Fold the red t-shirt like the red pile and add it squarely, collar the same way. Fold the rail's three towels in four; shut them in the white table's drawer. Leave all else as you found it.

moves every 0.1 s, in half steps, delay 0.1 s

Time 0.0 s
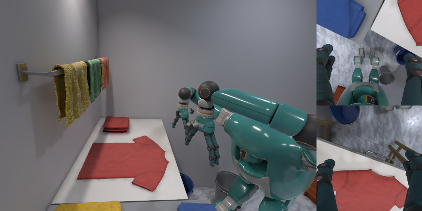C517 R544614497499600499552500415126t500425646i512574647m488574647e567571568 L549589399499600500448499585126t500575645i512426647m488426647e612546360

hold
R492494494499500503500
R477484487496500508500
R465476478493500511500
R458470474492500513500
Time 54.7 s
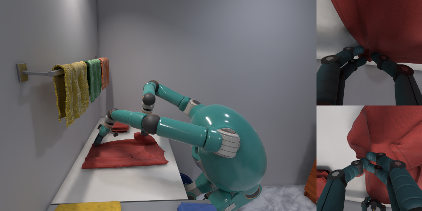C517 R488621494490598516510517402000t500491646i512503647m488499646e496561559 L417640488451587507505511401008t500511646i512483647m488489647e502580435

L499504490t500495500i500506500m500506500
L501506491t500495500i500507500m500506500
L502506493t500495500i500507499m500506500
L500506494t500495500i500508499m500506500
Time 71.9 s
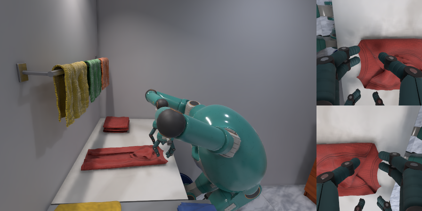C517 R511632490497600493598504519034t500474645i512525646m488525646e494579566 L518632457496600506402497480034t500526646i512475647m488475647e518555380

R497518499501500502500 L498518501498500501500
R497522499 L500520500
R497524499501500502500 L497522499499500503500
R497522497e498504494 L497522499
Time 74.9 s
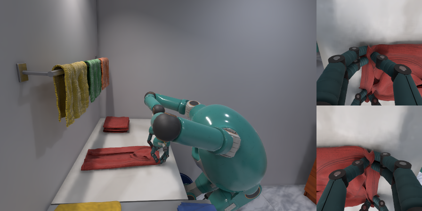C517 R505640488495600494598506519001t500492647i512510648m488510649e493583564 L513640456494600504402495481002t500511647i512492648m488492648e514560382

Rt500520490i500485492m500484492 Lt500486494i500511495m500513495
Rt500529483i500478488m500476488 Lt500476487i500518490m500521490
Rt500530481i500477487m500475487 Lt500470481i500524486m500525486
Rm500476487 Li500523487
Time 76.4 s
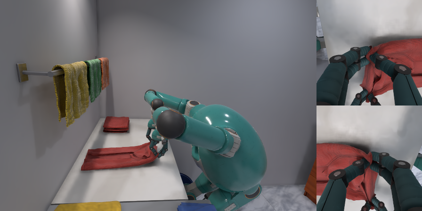C517 R503630488495600494598506519000t500494646i512508647m488508647e493578564 L510630455494600504402495480000t500509646i512494647m488494647e518555380

R480468496501500502500 L480468496
R478470497 L480468496
R478470497 L477468495
R475470496 L475470496e509486501
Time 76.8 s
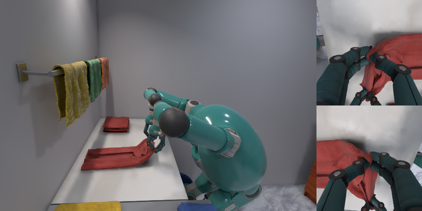C517 R499623487495600495598506520000t500494646i512508647m488508647e494575563 L506622455493600505402494480000t500509646i512494647m488494647e520553378

R473472494499500503500 L471472495499500503500
R471474495 L470472493
R468474494 L468474494
R466476494e501484489 L466476494
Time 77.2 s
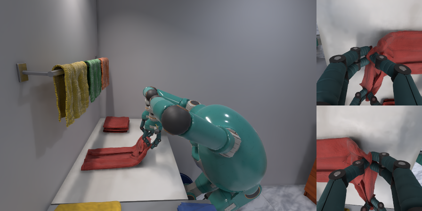C517 R493617486494600494598507520000t500494646i512508647m488508647e494573562 L500616453492600505402493480000t500509646i512494647m488494647e521551378

R465478495501500502500 L466476494501500502500
R464478493 L464476493
R464480493499500503500 L461480492499500503500
R462482494 L461482492
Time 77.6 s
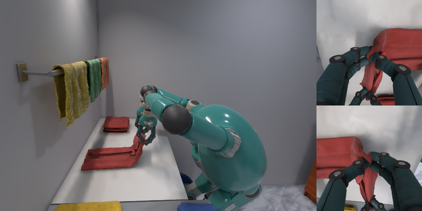C517 R486611484493600494598508520000t500494646i512508647m488508647e493570560 L492610452492600505402493480000t500509646i512494647m488494647e521551378

R460482492501502504500 L460482492499500503500
R461484492 L460484492
R460486492499500503500 L460486492501500502500
R458488493499500503500 L458488493501500504500
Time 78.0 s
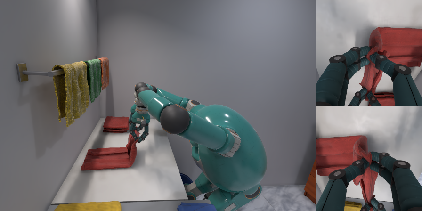C517 R477608482492599494598509519000t500494646i512508647m488508647e493569557 L483607450491599504402492481000t500509646i512494647m488494647e520551380

R458490493 L457490491
R459492490501500504500 L457492491499498503500
R457494491499500504500 L457494491499498503500e496496512
R458496493499500504500 L457494491499500504500
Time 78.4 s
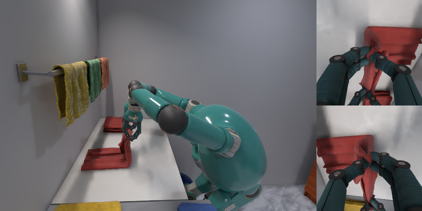C517 R468605480490599494598511519000t500494646i512507647m488508647e492569553 L474604448489599504403490480000t500509646i512494647m488494647e518552382

R458498493e499492485 L455496492
R457498491499500504500e499492484 L457500491499500504500
R457500491 L458502493
R462504494 L460502492
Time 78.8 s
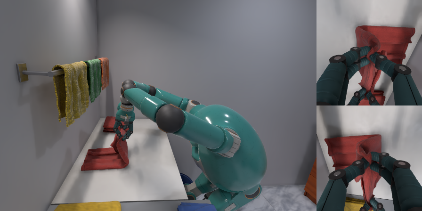C517 R458604479488599493597513519000t500494646i512507647m488508647e491568549 L464604446487599504403488480000t500509646i512494647m488494647e517553384

R476504497501500502500 L475502496499500503500
L493500498
R500498500
hold
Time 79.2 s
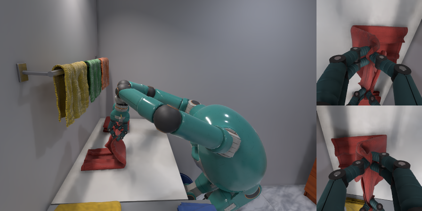C517 R453605478487599494597514519000t500494646i512507647m488508647e490569546 L459604445485599503403486480000t500509646i512494647m488494647e515554386

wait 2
L500500500
hold
R498500501
R487502498 L486502496
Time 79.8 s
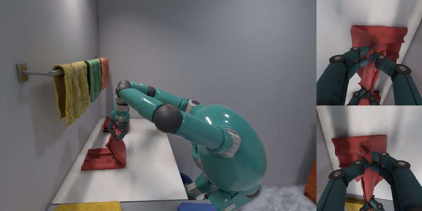C517 R453605478487599493597514519000t500494646i512507647m488508647e490569546 L459604445485599503403486480000t500509646i512494647m488494647e515554386

R471506495499500503500 L470506493501500502500
R464510493499500504500 L462510494
R464510493 L462510494499500504500
R464510493499500504500 L464510493
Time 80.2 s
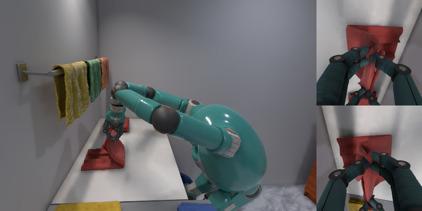C517 R446606476485599493597516519000t500494646i512507647m488508647e490570544 L452605444484599503403485480000t500509646i512494647m488494647e514555388

R466512492 L466512492499500504500
R466514494501500504500 L466516492
R468516494499500504500 L466516494499500504500
R471516495 L468518494
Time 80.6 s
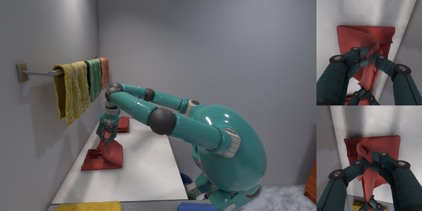C517 R439609475483598493596518519000t500493646i512507647m488508647e489571539 L445608442482598503404483480000t500509646i512494647m488494647e511558390

R471518495499500504500 L471518495499500504500
R473520494 L473520494499500504500
R473520496499502504500 L473522494499500504500
R475522496499502504500 L475522496499500504500
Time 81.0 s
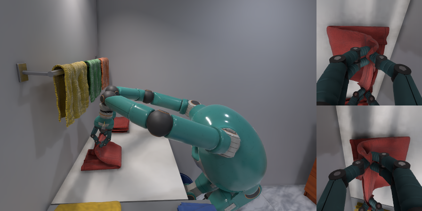C517 R432613474480598493596521519000t500493646i512507647m488508647e488574536 L438613441479598503404480480000t500509646i512494647m488494647e509561393

R477524495499500504500 L477522495499500504500
R480524496499500504500 L479524494499500504500
R482524496499500504500 L480526496499500504500
R482526497499500504500 L482528497499500504500
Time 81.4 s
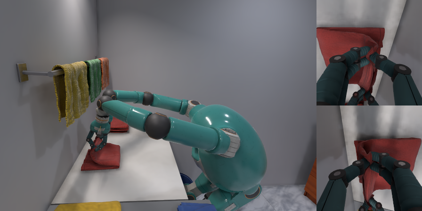C517 R428618473477597492595524518000t500493646i512507647m488508647e488577533 L433618440476597502405477480000t500509646i512494647m488494647e507564394

R485528499500500506500e498506501 L484528497499500504500
R487528498 L487528498499500504500
R489526497499500504500 L489528497499500504500
R491530499499500504500 L492532496499500504500
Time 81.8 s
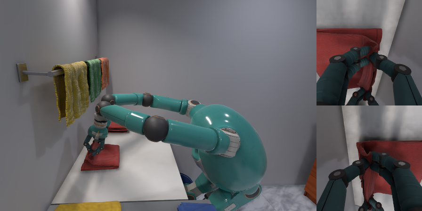C517 R424624472474596492595527518000t500493646i512507647m488508647e487579533 L430624440473596502405474481000t500509646i512494647m488494647e506567395

R494530500499500504500 L493532498499500504500
R496530499499500504500 L496530499500500506500
R498530501499500504500 L498530501
R498520501 L499520498
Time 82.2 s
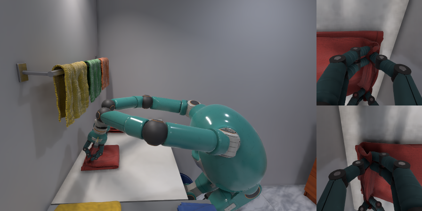C517 R423631472471595492594530518000t500493646i512507647m488508647e487582534 L428631439469595501406470481000t500509646i512494646m488494647e506570393

R500506500501500502500 L500508500501500502500
hold
hold
hold
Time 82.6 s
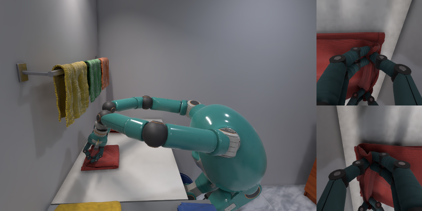C517 R423633472470595492593531518000t500493646i512507647m488508647e487584534 L428633439469595502407470480000t500509646i512494646m488494647e506572393

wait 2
R504492501499500498500 L504490501499500498500
R509482501 L509480501
R511476503501500497500 L511476503501500497500
R514476504501500496500 L514476504501500496500
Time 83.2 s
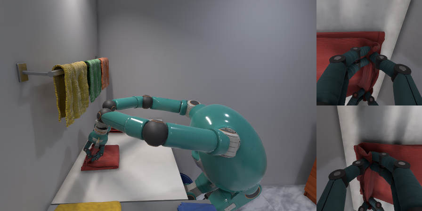C517 R424630472471595492594530518000t500493646i512507647m488508647e487583535 L429630439470595502406470481000t500509646i512494646m488494647e506570392

R514476504 L514476504501500496500
R516474503501500496500 L516474503501500496500
R518472504501500496500 L520472502501500496500
R520472504501500496500 L520470504501500496500
